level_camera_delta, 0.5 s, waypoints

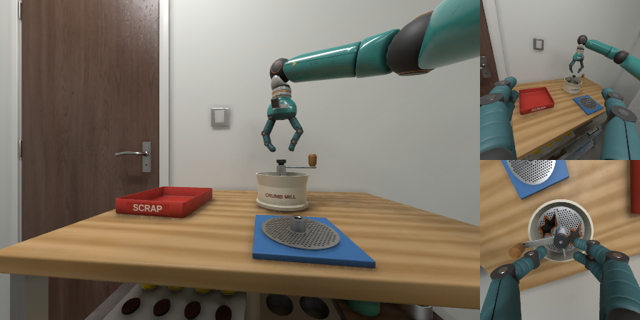R 130 -42 501, 0 100 0, -90 0 43, 41, tips 0 -29 146, 12 29 146, -12 29 146. L -308 -177 145, 59 7 81, 81 -8 -58, 126, tips 0 75 145, 12 -74 147, -12 -74 147. Base. Head -25 0. Camera 141, 0 0 100, 100 0 0

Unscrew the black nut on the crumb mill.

R499538497500498500501t500500500i500500500m500500500 L500500500 B500500500 E500500
